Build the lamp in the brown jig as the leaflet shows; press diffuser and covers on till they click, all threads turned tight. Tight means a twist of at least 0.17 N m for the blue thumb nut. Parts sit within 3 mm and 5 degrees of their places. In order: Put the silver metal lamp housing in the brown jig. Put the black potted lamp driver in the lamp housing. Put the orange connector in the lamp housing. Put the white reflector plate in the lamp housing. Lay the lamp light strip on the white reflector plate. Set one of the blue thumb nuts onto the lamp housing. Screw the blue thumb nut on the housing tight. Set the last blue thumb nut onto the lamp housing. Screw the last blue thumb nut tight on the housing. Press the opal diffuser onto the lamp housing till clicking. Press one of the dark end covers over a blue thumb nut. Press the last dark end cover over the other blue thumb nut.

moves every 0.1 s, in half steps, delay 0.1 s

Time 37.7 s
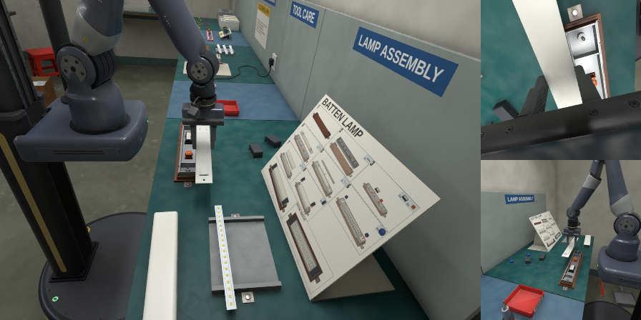C534 R482612421501600500401501487041e445477426

R446514600
R453524586
R467530563
R482530534
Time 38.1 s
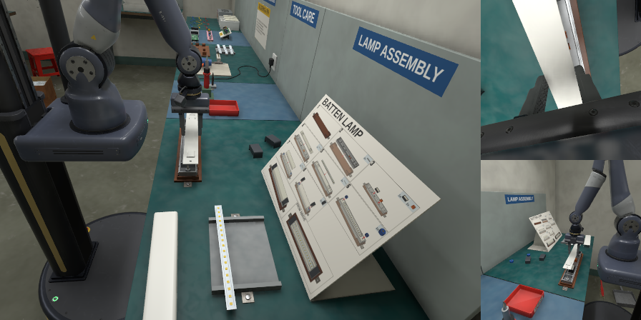C534 R470615443501600500401501486041e443476438

R494520513
hold
R500500500
hold
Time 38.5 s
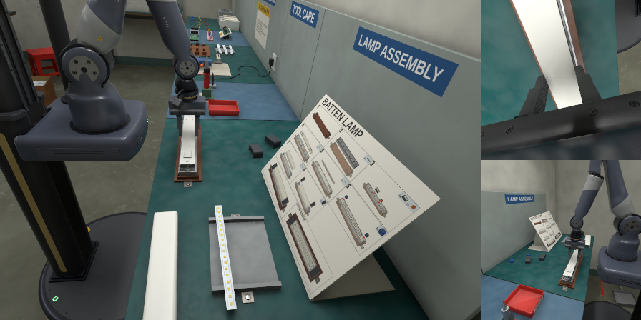C534 R468620447501600500401501486041e447479441

R500502498
R500510498
R500518498
R500520498
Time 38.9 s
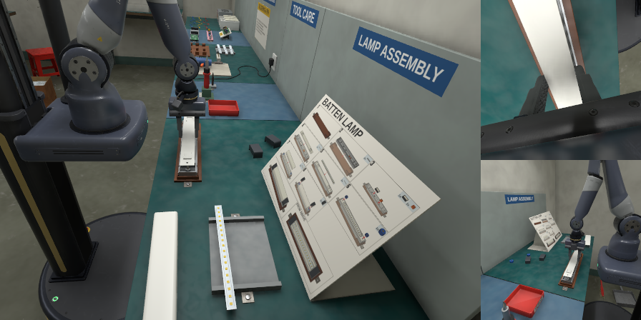C534 R468621447501600500401501486041e448480442

R500518498
R500510498500500502500
hold
hold
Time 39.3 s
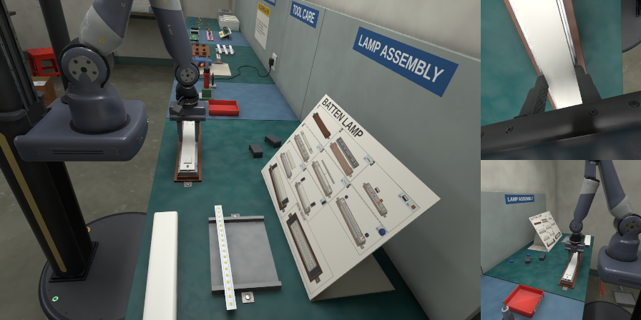C534 R468624447500600500401500486041e453482443

hold
hold
hold
R500500498
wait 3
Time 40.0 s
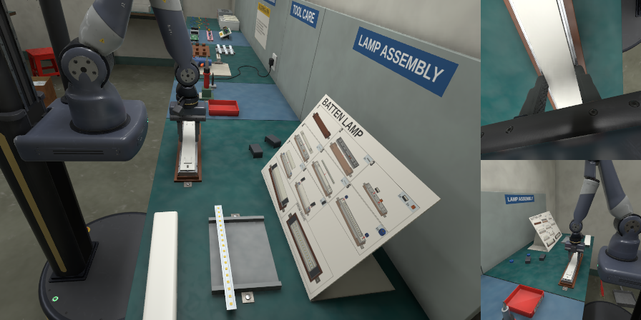C534 R468625447500600500401500486041e453482443

R500502498
R500504498
hold
hold
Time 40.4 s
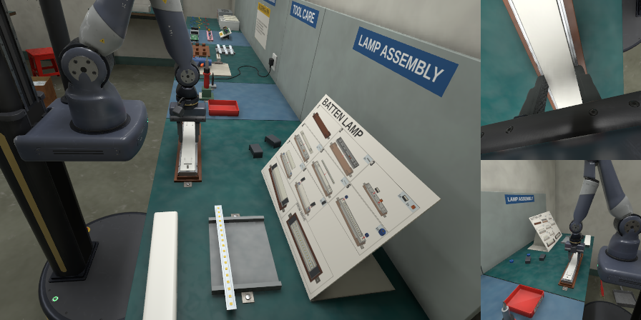C534 R468625447500600500401500486041e454483443

hold
R500500498500500500511
hold
hold
hold
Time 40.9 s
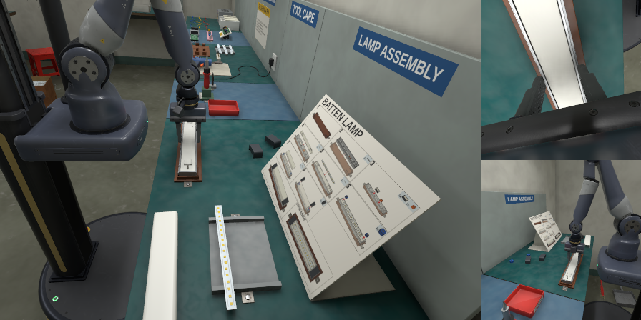C534 R468625447500600500401500486052e454483443

R500486498
R499462496
R507450474
R522452437
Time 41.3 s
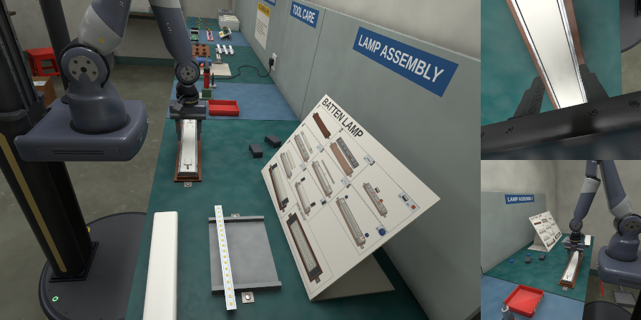C534 R468622447500600500401500486052e449480442

R538462403498498500486
R547476383
R549488374
R551496372
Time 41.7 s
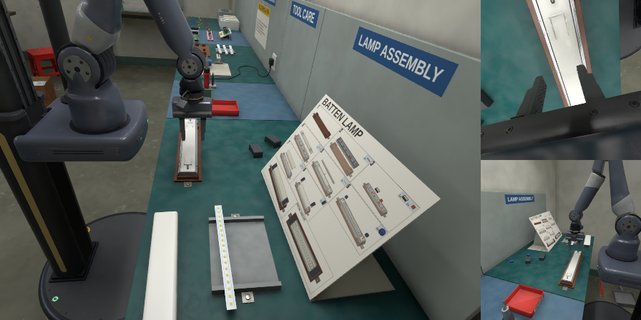C534 R475613429500600500401500485043e443476429

R549500374500498498500
R549500372
R550502370498498500500
R551504372
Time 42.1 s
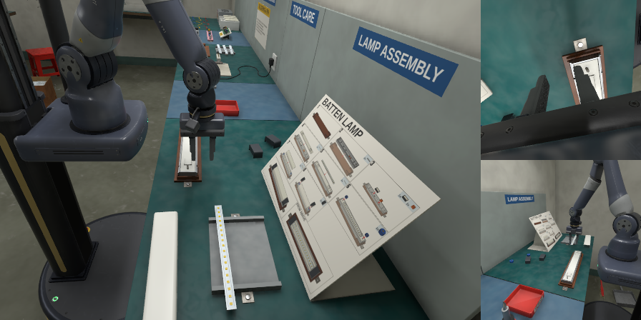C534 R486613402501600501401501484038e447480415

R550510376498498500500
R547518383
R537528405
R524534443
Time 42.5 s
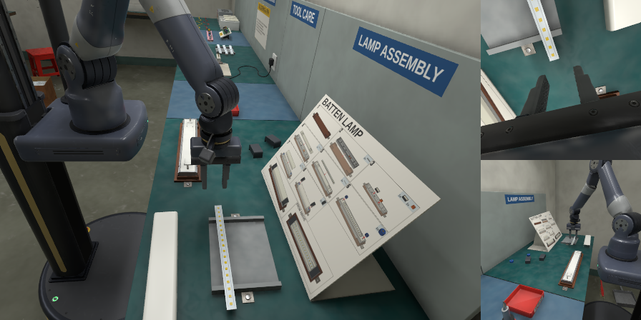C534 R497615375500600501401500483038e454488401

R513528471
R504514491
hold
hold
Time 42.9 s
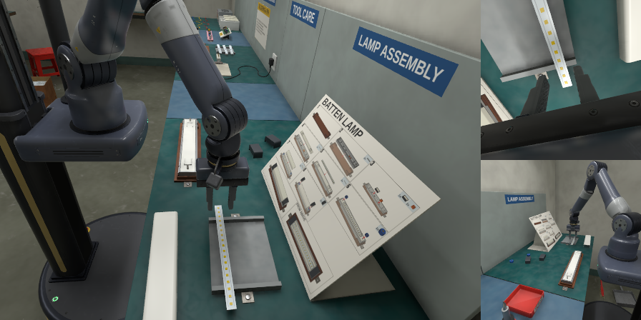C534 R500621367500600501401500483038e458494395

hold
hold
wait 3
R507512454
R515524410
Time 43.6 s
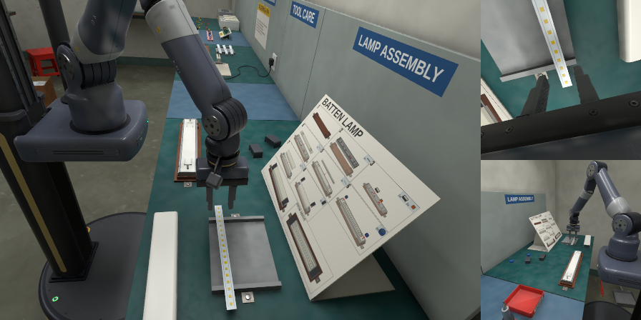C534 R500621367500600500401500483038e458493395

R517532397
R514532416
R508528447498498500500
R504522477
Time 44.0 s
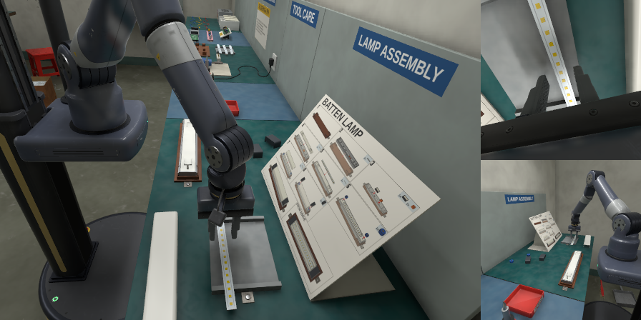C534 R504627348500600501401500483038e461504383

R501510496
R500502500
hold
hold
R498498502500500500462
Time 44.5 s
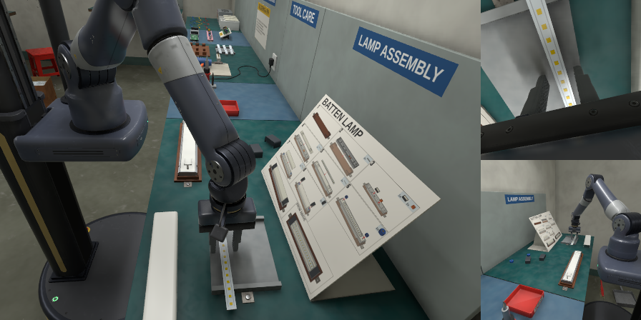C534 R504630344500600500402500482038e463507381

hold
hold
hold
hold
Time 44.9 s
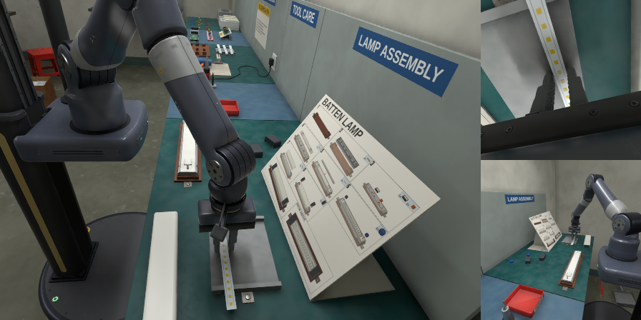C534 R504630345500600500402500482018e463507381

hold
R498496500
R498476500
R497452505
R489432529
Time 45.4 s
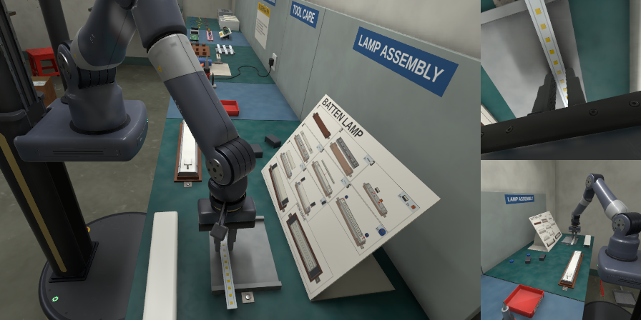C534 R504628344500600500402500482017e462506382

R479426559
R467442592500502500500
R458466612
R456484620
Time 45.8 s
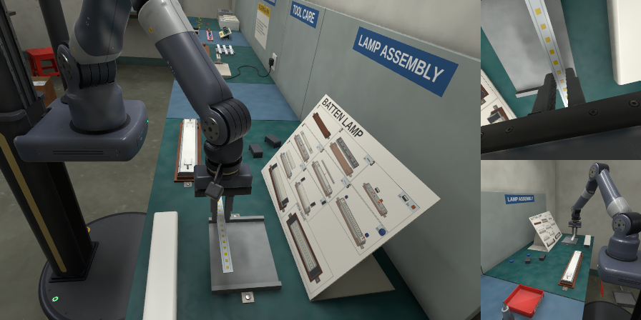C534 R500615356500600500401500483017e455493392

R456494622
R455498625502502500500
R455500625
R455500625
